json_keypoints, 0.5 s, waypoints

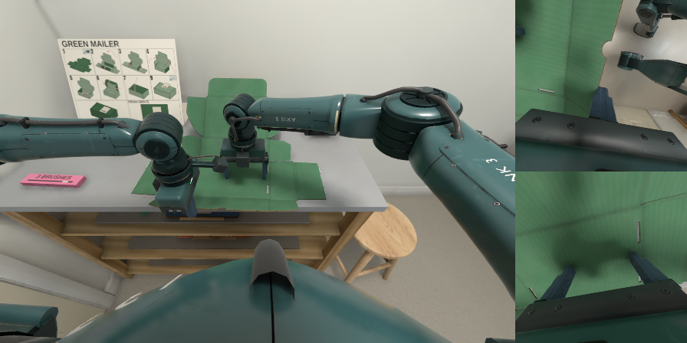R 486 60 15, 1 0 -100, 3 -100 0, 100. L 336 172 46, -4 1 -100, -100 -5 4, 0. Base. Head 3 47. Camera 106 4 437, 68 4 -73, 5 -100 0
{"right": {"points": [484.0, 60.1, 135.1, 483.6, 120.0, 15.1, 487.6, 0.3, 15.1]}, "left": {"points": [341.4, 171.4, 165.4, 326.2, 171.9, 46.0, 346.1, 172.9, 45.1]}, "base": [0.0, 0.0, 0.000], "head": [0.053, 0.821]}

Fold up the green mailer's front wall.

{"right": {"points": [482.8, 59.7, 121.1, 480.9, 119.8, 1.2, 486.0, 0.0, 1.1]}, "left": {"points": [393.3, 173.5, 187.5, 379.3, 173.6, 67.9, 399.2, 174.6, 67.2]}, "base": [0.1, -0.2, 0.000]}
